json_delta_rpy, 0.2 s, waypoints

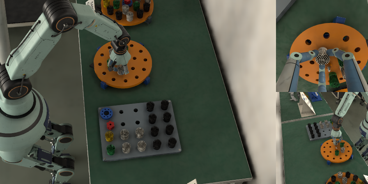R 418 156 77, 1 1 -100, -41 91 1, 27, tips 0 -19 145, 19 11 144, -21 12 145. Base. Camera 310 -954 1649, 9 52 -85, 99 -13 3

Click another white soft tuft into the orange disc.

{"arm": {"position": {"x": 1.1, "y": 0.7, "z": 0.3}, "rotation": {"roll": -0.2, "pitch": 0.3, "yaw": 0.0}, "grip": 0.16, "thumb": {"thumb_x": 0.0, "thumb_y": -0.8, "thumb_z": 0.1}, "index": {"index_x": 0.5, "index_y": 0.1, "index_z": 0.1}, "middle": {"middle_x": 0.2, "middle_y": 0.5, "middle_z": 0.0}}, "base": {"forward": -0.3, "left": 0.2, "turn_left": 0.0}}
